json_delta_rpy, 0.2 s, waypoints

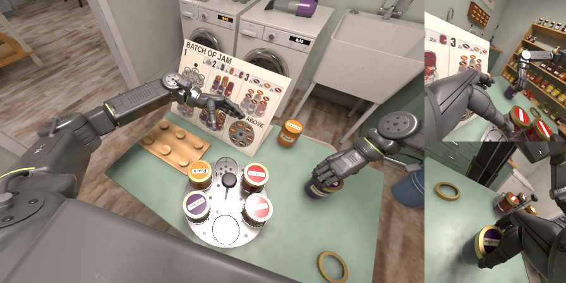R 425 -243 104, 0 0 -100, -65 76 1, 66, tips 13 -2 105, 18 75 105, 3 77 105, -11 72 102, -23 73 92. L 480 87 192, -62 -70 -35, -75 66 -1, 81, tips 12 10 103, 18 -89 104, 3 -89 105, -11 -90 102, -23 -85 87. Base. Camera 122 23 601, 54 17 -82, 30 -95 0

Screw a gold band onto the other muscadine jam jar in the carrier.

{"right": {"position": {"x": 2.3, "y": 2.6, "z": -3.8}, "rotation": {"roll": -0.6, "pitch": -0.1, "yaw": -54.3}, "grip": 0.63, "thumb": {"thumb_x": 1.8, "thumb_y": 44.2, "thumb_z": -5.6}, "index": {"index_x": -1.0, "index_y": -28.9, "index_z": -4.4}, "middle": {"middle_x": 0.2, "middle_y": -10.7, "middle_z": -0.8}, "ring": {"ring_x": 1.1, "ring_y": -7.9, "ring_z": 0.0}, "little": {"little_x": 0.0, "little_y": -0.4, "little_z": 0.0}}, "left": {"position": {"x": 0.3, "y": -0.5, "z": -0.1}, "thumb": {"thumb_x": -0.1, "thumb_y": -0.4, "thumb_z": -0.1}, "index": {"index_x": -0.1, "index_y": 0.5, "index_z": 0.6}, "middle": {"middle_x": 0.1, "middle_y": -0.4, "middle_z": 0.9}, "ring": {"ring_x": 0.1, "ring_y": -0.2, "ring_z": 0.0}, "little": {"little_x": -0.5, "little_y": -2.0, "little_z": -1.3}}, "base": {"forward": 0.1, "left": -0.8, "turn_left": 0.0}}
